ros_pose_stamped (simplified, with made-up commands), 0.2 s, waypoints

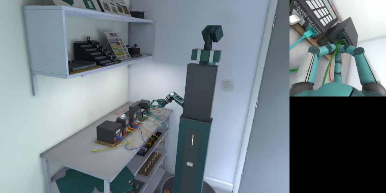R 221 503 952, 1 92 -39, 89 18 43, 10, tips 0 -15 152, 8 5 149, -14 8 151. Base. Camera -1651 -214 1671, 88 37 -30, 40 -91 4
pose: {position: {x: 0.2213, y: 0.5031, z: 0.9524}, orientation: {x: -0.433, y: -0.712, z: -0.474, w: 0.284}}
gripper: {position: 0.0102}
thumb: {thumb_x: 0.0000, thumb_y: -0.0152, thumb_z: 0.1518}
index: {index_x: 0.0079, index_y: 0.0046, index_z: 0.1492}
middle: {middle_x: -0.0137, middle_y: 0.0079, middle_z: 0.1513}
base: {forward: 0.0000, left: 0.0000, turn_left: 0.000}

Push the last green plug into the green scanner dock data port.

pose: {position: {x: 0.2219, y: 0.5067, z: 0.9542}, orientation: {x: -0.436, y: -0.715, z: -0.468, w: 0.283}}
gripper: {position: 0.0000}
thumb: {thumb_x: 0.0000, thumb_y: -0.0005, thumb_z: 0.1447}
index: {index_x: -0.0046, index_y: -0.0032, index_z: 0.1414}
middle: {middle_x: 0.0047, middle_y: -0.0038, middle_z: 0.1397}
